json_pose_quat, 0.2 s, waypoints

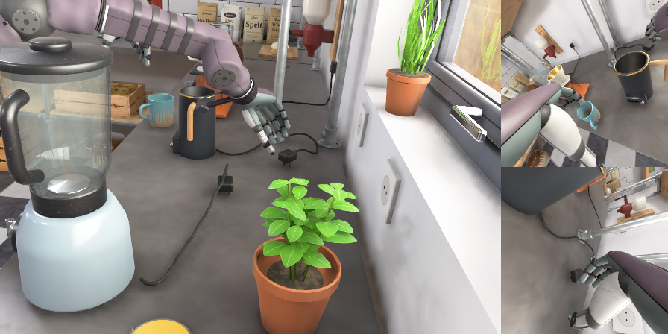R 739 -518 991, 33 -43 -84, 77 64 -3, 54, tips 15 8 140, 21 77 140, 4 78 140, -12 81 136, -27 83 121. L 554 -111 1113, 0 0 -100, -100 0 0, 114, tips 15 24 137, 21 -109 141, 4 -109 141, -13 -110 136, -28 -111 118. Camera 66 -1204 1390, 60 67 -44, 77 -64 7
{"right": {"position": [0.739, -0.518, 0.991], "rotation": [0.252, 0.405, 0.869, -0.133], "gripper": 0.054, "thumb": [0.015, 0.008, 0.140], "index": [0.021, 0.077, 0.140], "middle": [0.004, 0.078, 0.140], "ring": [-0.012, 0.081, 0.136], "little": [-0.027, 0.083, 0.121]}, "left": {"position": [0.554, -0.111, 1.113], "rotation": [0.000, 0.706, -0.708, -0.001], "gripper": 0.114, "thumb": [0.015, 0.024, 0.137], "index": [0.021, -0.109, 0.141], "middle": [0.004, -0.109, 0.141], "ring": [-0.013, -0.110, 0.136], "little": [-0.028, -0.111, 0.118]}}

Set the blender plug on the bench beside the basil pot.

{"right": {"position": [0.711, -0.523, 0.996], "rotation": [0.193, 0.483, 0.847, -0.111], "gripper": 0.060, "thumb": [0.015, 0.005, 0.140], "index": [0.021, 0.079, 0.140], "middle": [0.004, 0.079, 0.140]}, "left": {"rotation": [0.000, 0.706, -0.708, 0.000]}}
